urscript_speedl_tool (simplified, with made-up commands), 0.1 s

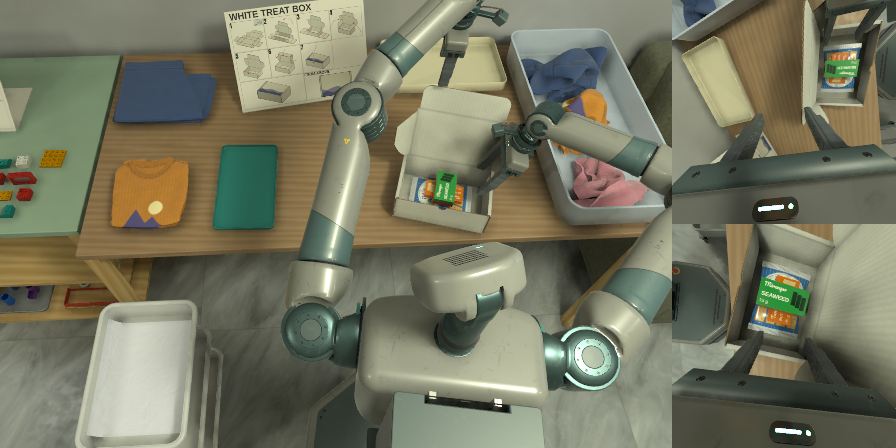R 409 1111 844, -31 95 8, 14 -4 99, 75. L 279 874 1008, 2 98 21, -12 21 -97, 76. Base. Camera 1981, 1 85 53, 100 -1 0

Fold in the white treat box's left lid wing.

right: speedl(in_tool([0.000, 0.000, 0.000, 0.00, 0.00, 0.00]), a=5)
right: rq_move(104)
left: speedl(in_tool([0.000, 0.000, 0.000, 0.00, 0.00, 0.00]), a=5)
left: rq_move(104)
set_base([0.000, 0.000, 0.00])
